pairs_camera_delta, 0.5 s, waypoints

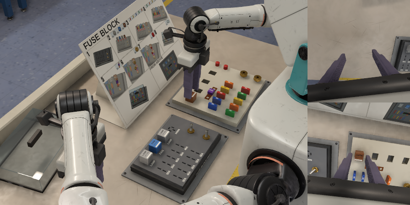R 121 -39 1422, 0 75 66, 51 -57 65, 40. L -144 201 992, 1 75 66, 33 -63 70, 80. Base. Camera 953, 0 -75 -66

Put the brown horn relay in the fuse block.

R: position x=+0 y=+16 z=+15 rotation rx=+0.0 ry=-0.1 rz=+0.1 | L: position x=+0 y=+0 z=+0 | base forward=+0 left=+0 turn_left=+0.0
